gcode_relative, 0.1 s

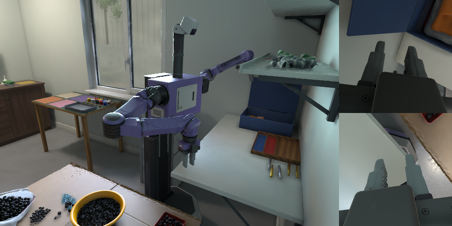R 343 -254 91, 1 0 -100, -32 -95 0, 30. L 231 731 380, 9 51 -85, 31 -83 -46, 32. Base. Camera 841 -969 651, -62 71 -33, 75 66 2

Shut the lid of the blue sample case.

T2 G91 G1 X0.2 Y13.3 Z5.9 A1.3 B0.1 C0.0 S31.8
